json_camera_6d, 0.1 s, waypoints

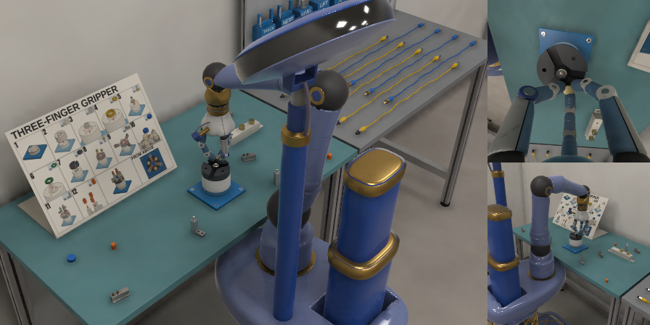R -69 -18 1777, 0 80 60, -40 -55 73, 12, tips 0 -15 146, 14 4 146, -9 8 145. Base. Camera 1170, 1 -80 -61
{"arm": {"position": [-0.069, -0.018, 1.777], "rotation": [-0.917, 0.237, -0.321, -0.399, -0.554, 0.731], "gripper": 0.012, "thumb": [0.000, -0.015, 0.146], "index": [0.014, 0.004, 0.146], "middle": [-0.009, 0.008, 0.145]}, "base": [0.000, 0.000, 0.000]}

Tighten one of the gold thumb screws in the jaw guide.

{"arm": {"position": [-0.071, -0.019, 1.776], "rotation": [-0.784, 0.375, -0.494, -0.620, -0.480, 0.621], "gripper": 0.015, "thumb": [0.002, 0.006, 0.134], "index": [-0.017, -0.005, 0.125], "middle": [0.010, -0.013, 0.128]}, "base": [0.000, 0.000, 0.000]}
